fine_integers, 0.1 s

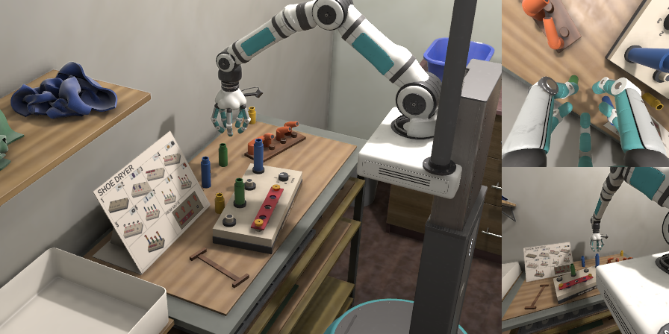R 683 12 178, -1 0 -100, 22 98 -1, 47, tips 0 -31 146, 30 -10 146, 19 26 147, -19 26 147, -30 -9 146. Base. Camera -364 1903 1370, 39 -75 -53, -89 -46 0
68285,1242,17755,-3497,-31141,72,4740,0,-3145,14645,3014,-986,14633,1872,2571,14677,-1879,2572,14671,-2960,-929,14644,0,0,0

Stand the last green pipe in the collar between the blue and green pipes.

71489,192,14926,-3515,-31212,71,4742,0,-3155,14644,3000,-970,14626,1859,2552,14700,-1858,2537,14667,-3065,-956,14643,-2,-3,0
